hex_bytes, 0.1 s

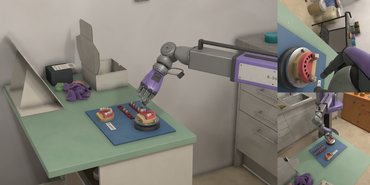R 4 717 1695, -52 85 12, -18 3 -98, 5, tips 15 32 122, 15 66 123, 6 36 87, -9 31 78, -18 32 70. Base. Camera 812, -1 37 93, 100 2 0

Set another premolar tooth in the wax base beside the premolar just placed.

7C97D681A85F7F88A2F0D8008008008047D6800800800800800800800800800800800800800
